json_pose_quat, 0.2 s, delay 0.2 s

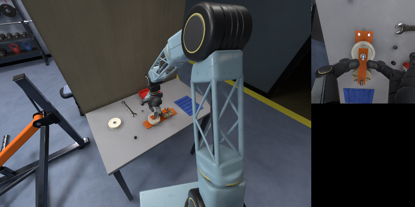R 652 105 98, -1 0 -100, 91 42 -1, 17, tips 0 -21 158, 30 124 157, 0 19 160, -30 125 157. Camera 21 191 788, 72 -11 -69, -15 -99 0
{"arm": {"position": [0.652, 0.105, 0.098], "rotation": [0.002, -0.537, -0.843, 0.002], "gripper": 0.017, "thumb": [0.000, -0.021, 0.158], "index": [0.030, 0.124, 0.157], "middle": [0.000, 0.019, 0.160], "ring": [-0.030, 0.125, 0.157]}}

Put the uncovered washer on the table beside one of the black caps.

{"arm": {"position": [0.652, 0.105, 0.065], "gripper": 0.018, "thumb": [0.000, -0.021, 0.159], "index": [0.030, 0.125, 0.157], "ring": [-0.030, 0.125, 0.156]}}
